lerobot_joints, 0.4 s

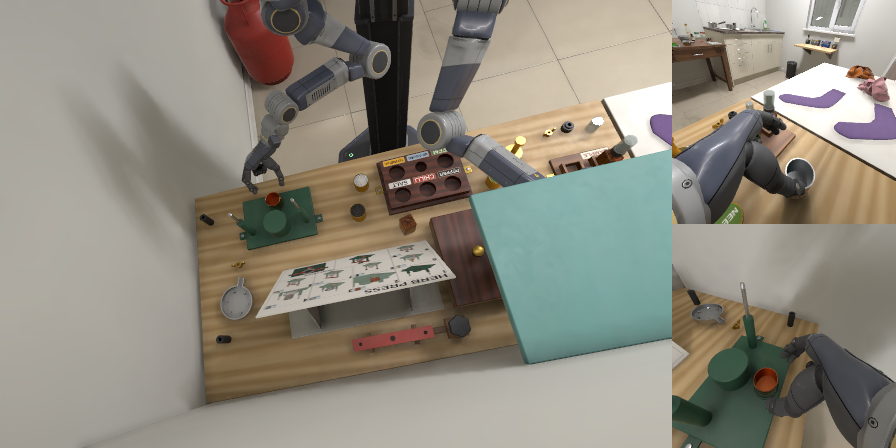R joints 77 -34 -41 128 -19 -54 39, 372 -327 86, 48 13 -87, 26 -97 0, 66, tips 15 6 124, 23 88 125, 7 87 125, -10 40 66, -21 39 59. L joints -12 42 58 73 -91 -83 130, 412 547 121, 18 66 -73, 94 -34 -8, 86, tips 15 4 124, 24 -97 125, 6 -98 125, -10 -40 66, -22 -39 60. Torso joints 609. Base. Camera 777 54 999, -30 -17 -94, -8 98 -16
{"right_j1.pos": 77.0, "right_j2.pos": -34.1, "right_j3.pos": -41.4, "right_j4.pos": 127.6, "right_j5.pos": -18.8, "right_j6.pos": -53.9, "right_j7.pos": 39.4, "right_grip.pos": 69, "right_thumb_x.pos": 15.3, "right_thumb_y.pos": 6.0, "right_thumb_z.pos": 124.1, "right_index_x.pos": 23.4, "right_index_y.pos": 87.6, "right_index_z.pos": 125.4, "right_middle_x.pos": 6.8, "right_middle_y.pos": 87.0, "right_middle_z.pos": 125.1, "right_ring_x.pos": -10.0, "right_ring_y.pos": 40.4, "right_ring_z.pos": 65.9, "right_little_x.pos": -21.0, "right_little_y.pos": 39.4, "right_little_z.pos": 59.4, "left_j1.pos": -11.9, "left_j2.pos": 42.2, "left_j3.pos": 57.7, "left_j4.pos": 73.1, "left_j5.pos": -90.9, "left_j6.pos": -83.4, "left_j7.pos": 130.0, "left_grip.pos": 90, "left_thumb_x.pos": 15.1, "left_thumb_y.pos": 4.0, "left_thumb_z.pos": 124.0, "left_index_x.pos": 23.8, "left_index_y.pos": -97.2, "left_index_z.pos": 125.4, "left_middle_x.pos": 6.1, "left_middle_y.pos": -97.7, "left_middle_z.pos": 125.2, "left_ring_x.pos": -9.7, "left_ring_y.pos": -39.8, "left_ring_z.pos": 65.6, "left_little_x.pos": -21.6, "left_little_y.pos": -39.4, "left_little_z.pos": 59.6, "t1.pos": 608.9, "forward.pos": 0.0, "left.pos": 0.0, "turn_left.pos": 0.0}

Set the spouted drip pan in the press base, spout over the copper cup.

{"right_j1.pos": 77.0, "right_j2.pos": -34.2, "right_j3.pos": -41.3, "right_j4.pos": 127.6, "right_j5.pos": -18.8, "right_j6.pos": -53.9, "right_j7.pos": 39.4, "right_grip.pos": 69, "right_thumb_x.pos": 15.4, "right_thumb_y.pos": 5.3, "right_thumb_z.pos": 124.1, "right_index_x.pos": 23.4, "right_index_y.pos": 87.7, "right_index_z.pos": 125.3, "right_middle_x.pos": 6.7, "right_middle_y.pos": 87.2, "right_middle_z.pos": 125.1, "right_ring_x.pos": -10.0, "right_ring_y.pos": 40.3, "right_ring_z.pos": 65.9, "right_little_x.pos": -20.7, "right_little_y.pos": 39.5, "right_little_z.pos": 59.5, "left_j1.pos": -3.6, "left_j2.pos": 47.2, "left_j3.pos": 56.5, "left_j4.pos": 61.6, "left_j5.pos": -91.7, "left_j6.pos": -81.7, "left_j7.pos": 139.6, "left_grip.pos": 90, "left_thumb_x.pos": 15.2, "left_thumb_y.pos": 4.0, "left_thumb_z.pos": 124.0, "left_index_x.pos": 23.7, "left_index_y.pos": -97.1, "left_index_z.pos": 125.5, "left_middle_x.pos": 6.1, "left_middle_y.pos": -97.9, "left_middle_z.pos": 125.3, "left_ring_x.pos": -9.7, "left_ring_y.pos": -39.8, "left_ring_z.pos": 65.4, "left_little_x.pos": -21.4, "left_little_y.pos": -39.4, "left_little_z.pos": 59.5, "t1.pos": 608.9, "forward.pos": 0.0, "left.pos": 0.0, "turn_left.pos": 0.0}
